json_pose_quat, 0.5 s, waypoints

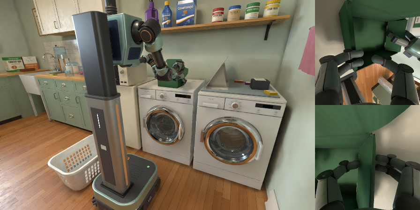R 698 -193 878, 53 15 -83, 3 -99 -16, 32, tips 0 -25 128, 12 24 130, -12 24 130. L 654 -17 936, 5 -58 -81, -11 -81 57, 16, tips 0 17 130, 12 -16 131, -12 -16 130. Base. Camera -686 -680 1195, 82 45 -35, 47 -88 -3
{"right": {"position": [0.698, -0.193, 0.878], "rotation": [0.083, -0.957, 0.008, -0.278], "gripper": 0.032, "thumb": [0.000, -0.025, 0.128], "index": [0.012, 0.024, 0.130], "middle": [-0.012, 0.024, 0.130]}, "left": {"position": [0.654, -0.017, 0.936], "rotation": [0.304, 0.951, -0.047, 0.042], "gripper": 0.016, "thumb": [0.000, 0.017, 0.130], "index": [0.012, -0.016, 0.131], "middle": [-0.012, -0.016, 0.130]}, "base": [0.000, 0.000, 0.000]}

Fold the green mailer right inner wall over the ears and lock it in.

{"right": {"position": [0.708, -0.201, 0.870], "rotation": [0.009, -0.957, 0.027, -0.290], "gripper": 0.010, "thumb": [0.000, -0.018, 0.127], "index": [0.012, 0.018, 0.129], "middle": [-0.012, 0.018, 0.129]}, "left": {"position": [0.652, -0.017, 0.921], "rotation": [0.311, 0.949, -0.047, 0.039], "gripper": 0.028, "middle": [-0.012, -0.040, 0.138]}}
